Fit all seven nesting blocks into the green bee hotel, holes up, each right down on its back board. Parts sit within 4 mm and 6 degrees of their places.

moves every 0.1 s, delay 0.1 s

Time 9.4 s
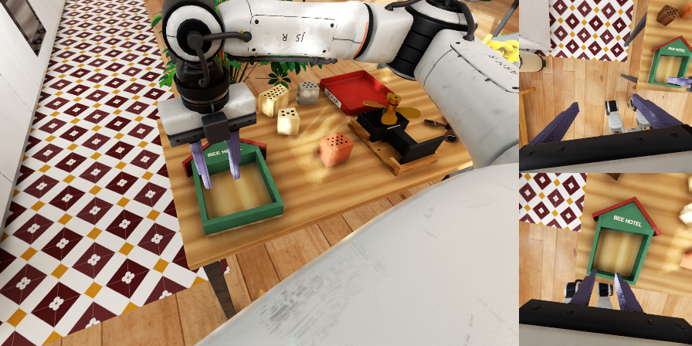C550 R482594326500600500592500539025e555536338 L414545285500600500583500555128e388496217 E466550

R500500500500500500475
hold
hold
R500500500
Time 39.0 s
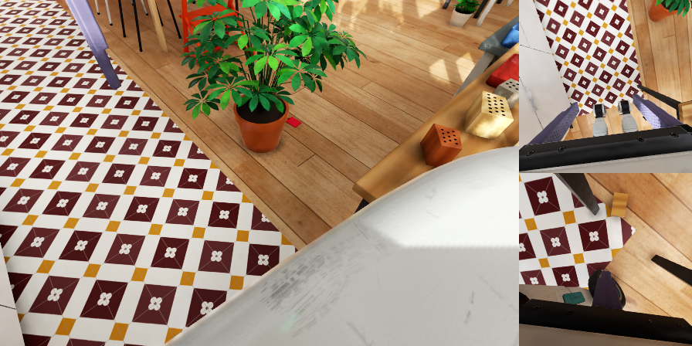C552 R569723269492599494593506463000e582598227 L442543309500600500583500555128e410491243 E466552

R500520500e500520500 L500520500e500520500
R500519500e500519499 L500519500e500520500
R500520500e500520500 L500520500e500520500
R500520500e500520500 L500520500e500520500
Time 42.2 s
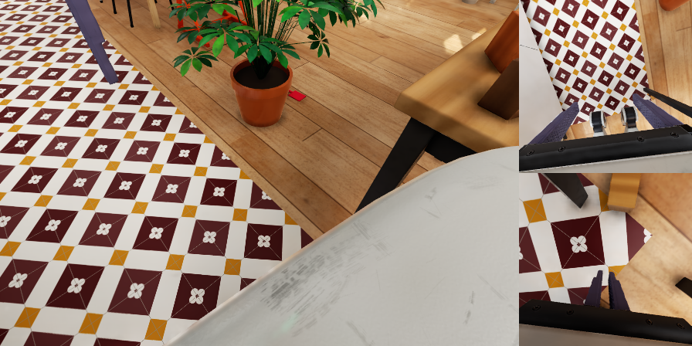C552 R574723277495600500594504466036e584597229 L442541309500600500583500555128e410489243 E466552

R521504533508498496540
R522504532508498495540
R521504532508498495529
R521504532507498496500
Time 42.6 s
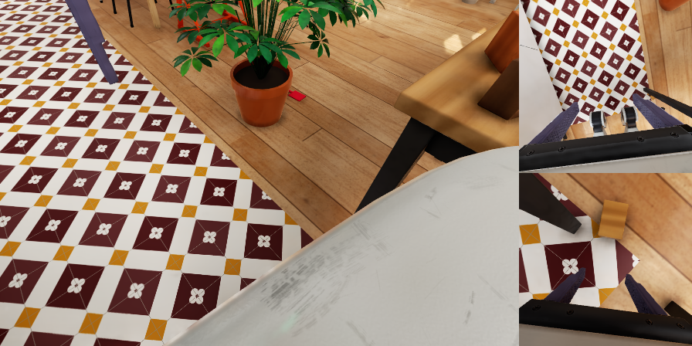C552 R584725291502599512595502469104e585599235 L442541309500600500583500555128e410489243 E466552

R519503531507498496500
R515502522506498497500
R509501512503499498500
R504501505
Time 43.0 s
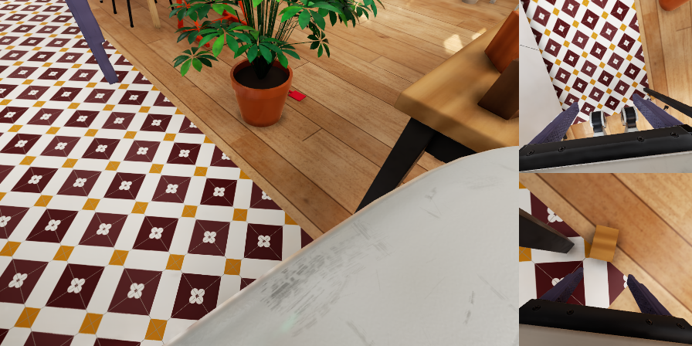C552 R590726301506598519596500471104e586601241 L442541309500600500583500555128e410489243 E466552

hold
hold
hold
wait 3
R501503508
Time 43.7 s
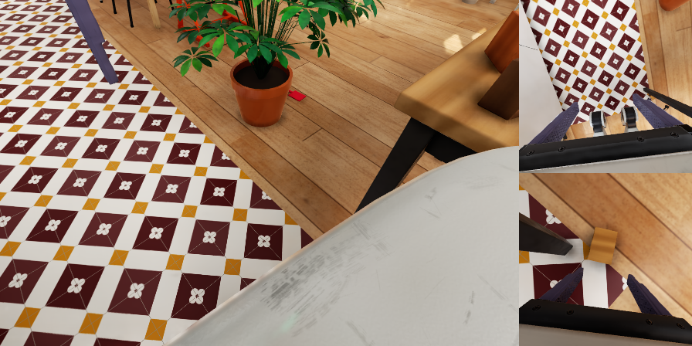C552 R591726301506598519596500471104e586601241 L442541309500600500583500555128e410489243 E466552

R502506517501502500500
R504508524501503500500
R505511524500503500500
R504512523500503500500
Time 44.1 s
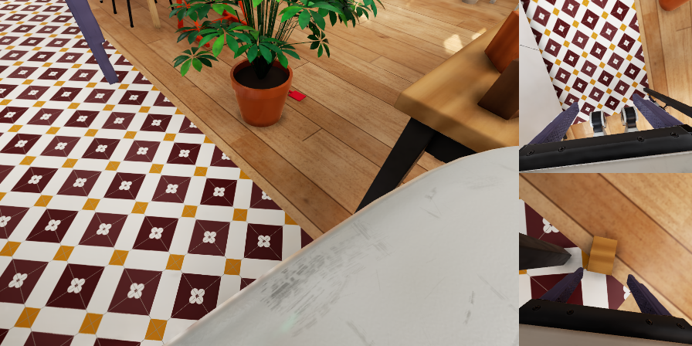C552 R592729310506598520595500468104e584604251 L442541309500600500583500555128e410489243 E466552

R503513519500503500500
R503512515
R502511510
R502509506
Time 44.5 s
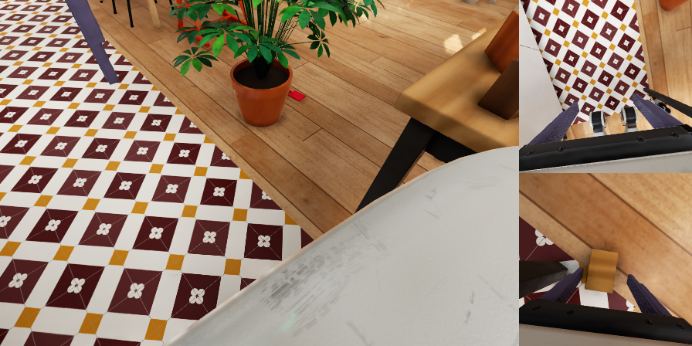C552 R594735317507598520594500466104e580606263 L442541309500600500583500555128e410489242 E466552

R501506503
R501503501
R501502500
hold
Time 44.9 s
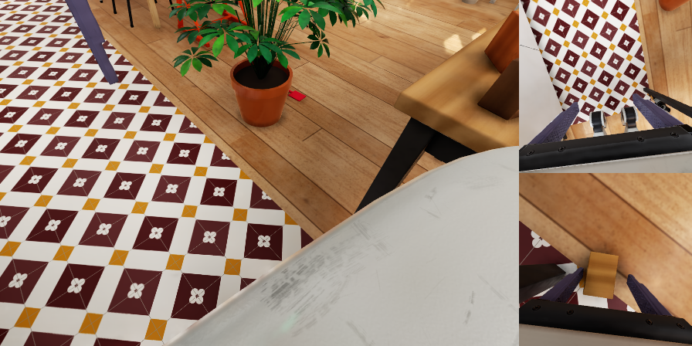C552 R594737318507598520594500466104e579606267 L442541309500600500583500555128e410489242 E466552

hold
hold
R500500501500501500460
R500500500500501500460
R499500500500500500460
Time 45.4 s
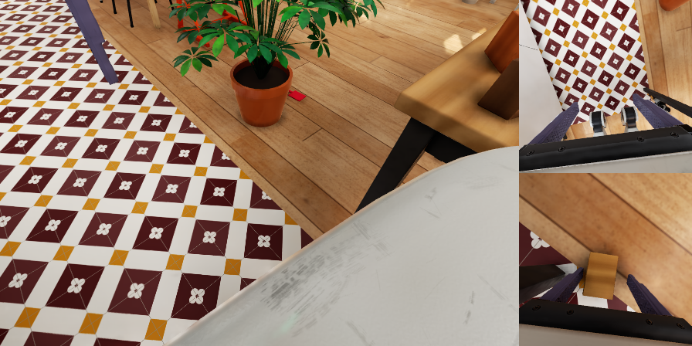C552 R594737318507598520594500465104e579606267 L442541309500600500583500555128e410489243 E466552

hold
hold
hold
hold
R500500500500500500460
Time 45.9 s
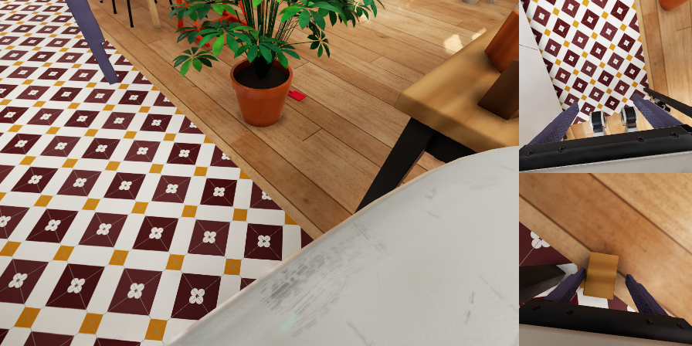C552 R594737318507598520594500465075e579606267 L442541309500600500583500555128e410489243 E466552

R501500499500500500460
R501500500500500500460
R501500500500500499490
R500500500500500500490
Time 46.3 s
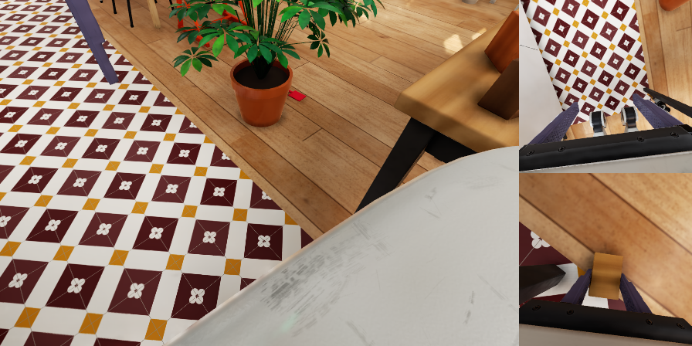C552 R594737318507598520594500465062e579606267 L442541309500600500583500555128e410489243 E466552

R499498500500500500490
R500494500
R499490497
R499487493499500501500
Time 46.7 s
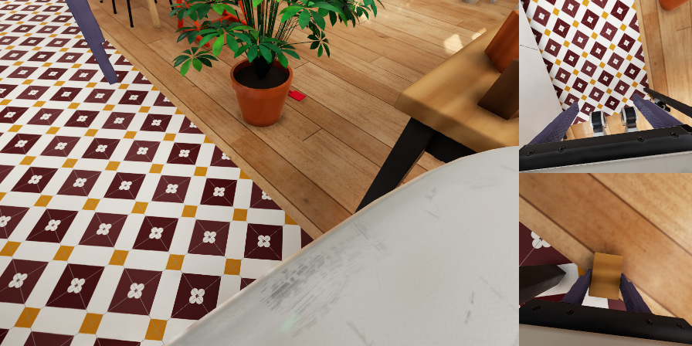C552 R594735318508598519594500465062e580606263 L442541309500600500583500555128e410489242 E466552

R497486489497500502500
R495486484496500502500
R492488477495500503500
R490490470494500503500
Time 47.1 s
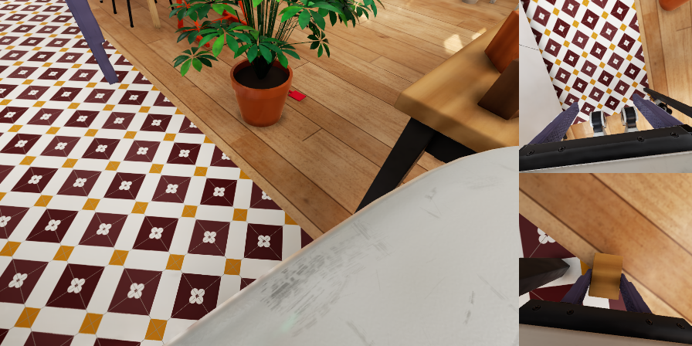C552 R592729312505599515594500465062e585604253 L442541309500600500583500555128e410489243 E466552

R487491464494501503500
R483493458494501503500
R481495454495500503500
R478496452495500503500
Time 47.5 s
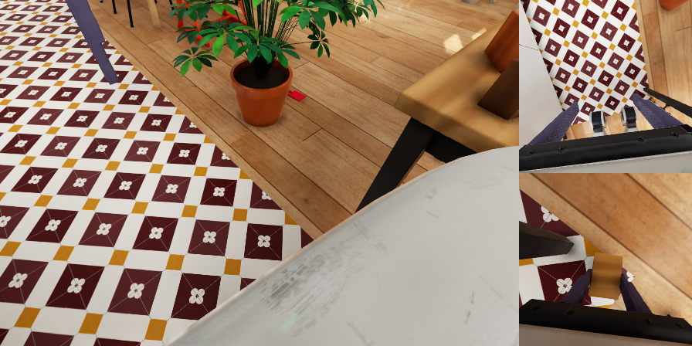C552 R586725295501600506593501464062e586600240 L442541309500600500583500555128e410489243 E466552

R477497452495500503500
R477498456495500503500
R480499464496501502500
R486499475
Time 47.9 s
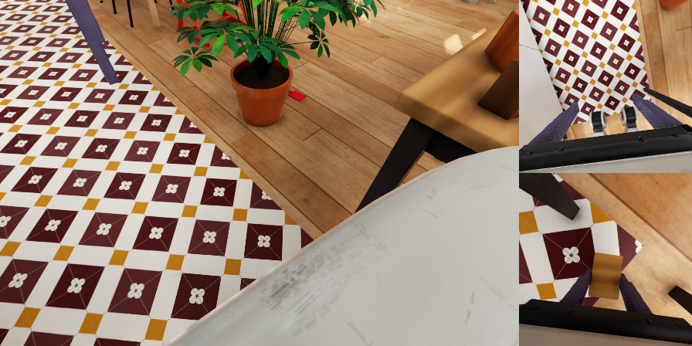C552 R576724275497600499593503464062e584597229 L442541309500600500583500555128e410489243 E466552

R492499486499500501500
R497499495
hold
hold
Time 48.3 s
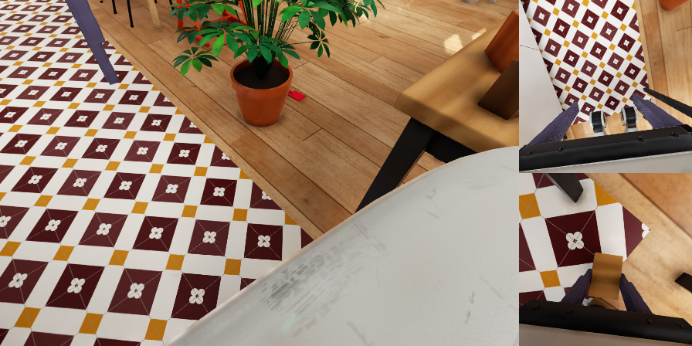C552 R572724270496600498593503463062e583596227 L442541309500600500583500555128e410489243 E466552

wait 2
R500499500 L500499500
R500496500e497497499 L500496500e500497500
R500492500e497493499 L500492500e500492500
R500488501e499488500 L500489500e500488500
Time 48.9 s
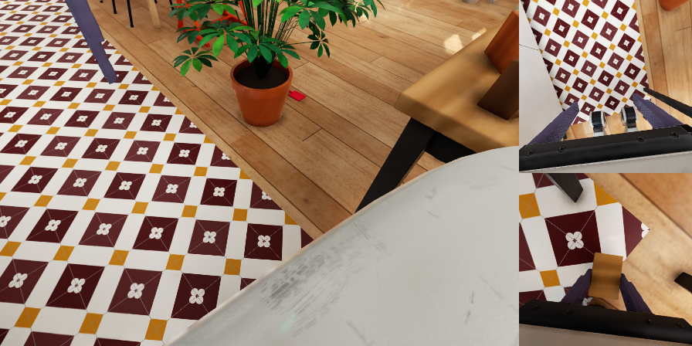C552 R573724270496600497593503463062e582596227 L442541309500600500583500555128e410488243 E466552

R500484500e500484500 L500485500e500484500
R500480500e500481500 L500481500e500481500
R500477500e501479499 L500477500e501479500
R500474500e502477497 L500474500e502478500
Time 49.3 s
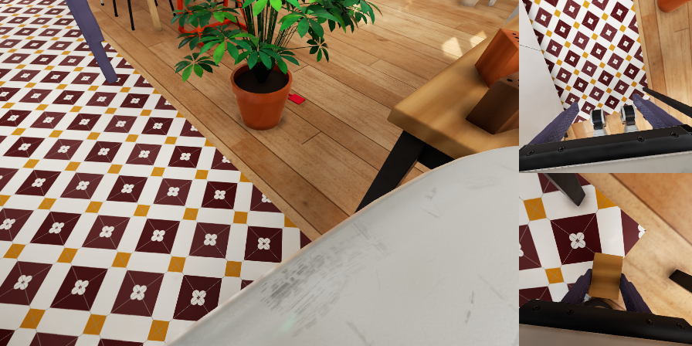C552 R573724270496600497593503463062e583595226 L442541309500600500583500555128e411488243 E466552

R500475500e501478498 L500476500e501478500
R499477499e500479499 L500478500e500479500
R499479500e500480500 L500480500e500479500
R500480500e500480500 L500480500e500480500
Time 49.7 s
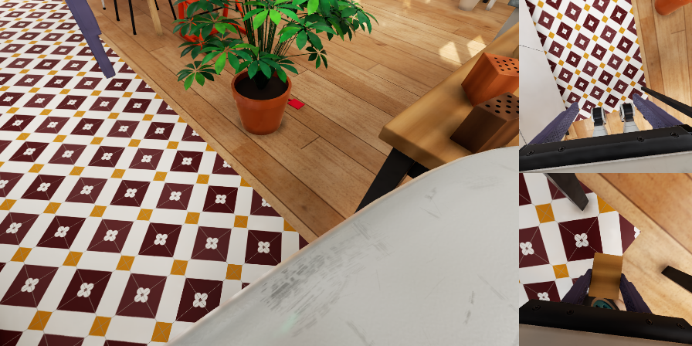C552 R573722270496600497593503463062e583594225 L442539309500600500583500555128e411487242 E466552

R500481500e500481501 L500481500e500480500
R500480500e500480501 L500480500e500480500
R500480500e500480501 L500481500e499480500
R500479500e500480500 L500480500e499480500
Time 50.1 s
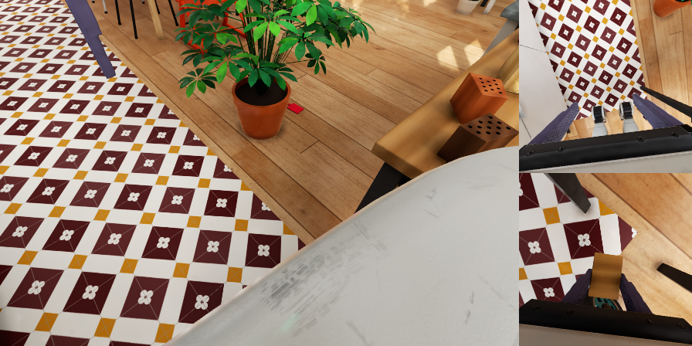C552 R573722270496600498593503463062e583595226 L442539309500600500583500555128e411487243 E466552

R500480500e500480500 L500480500e500480500
R500479500e500480500 L500479500e500479500
R500479500e500480501 L500480500e500479500
R500478500e500479500 L500479500e500479500
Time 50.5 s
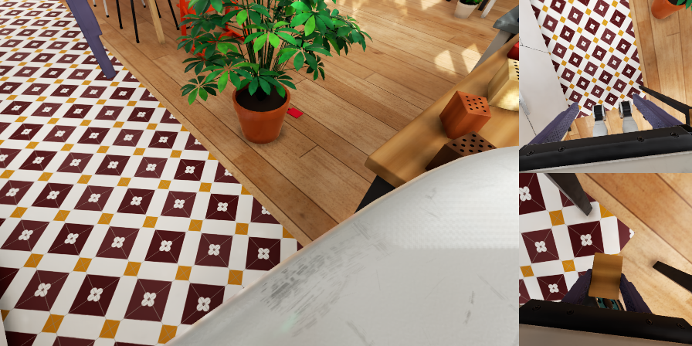C552 R573722270496600498593503463062e583595226 L442539309500600500583500555128e411487243 E466552

R500479500e500480501 L500480500e500479500
R500479500e500480500 L500479500e500479500
R500480500e500480501 L500480500e499480500
R500478500e500479500 L500478500e500479500
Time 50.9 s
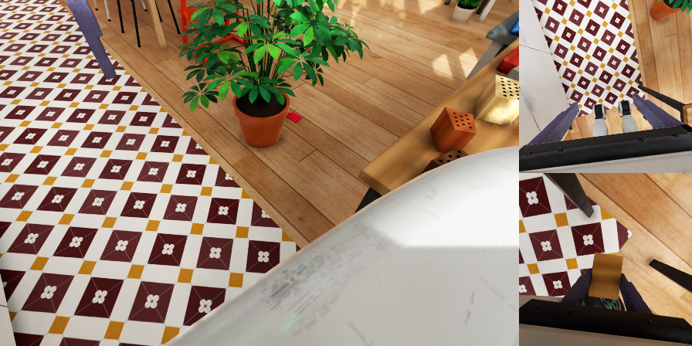C552 R573722270496600498593503463062e583595226 L442539309500600500583500555128e411487243 E466552

R500478500e500479500 L500478500e500479500
R500479500e500479500 L500479499e500479500
R500480500e500480500 L500480500e500479500
R500480500e500480501 L499481500e500480500
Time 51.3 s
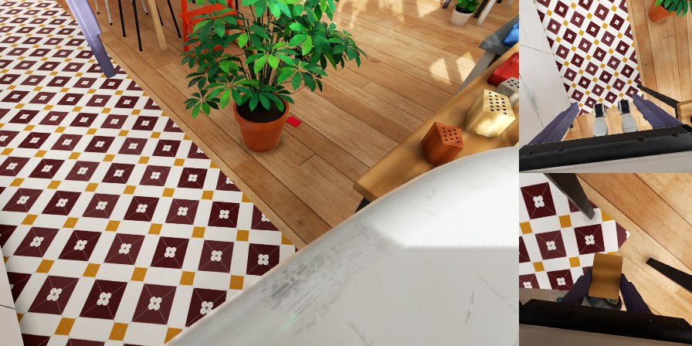C552 R573722270496600498593503463062e583595226 L442539309500600500583500555128e411487243 E466552

R500480500e500480501 L500481500e500480500
R500479500e500480500 L500479500e500480500
R500479500e500480500 L500479500e500480500
R500479500e500480500 L500480500e500480500
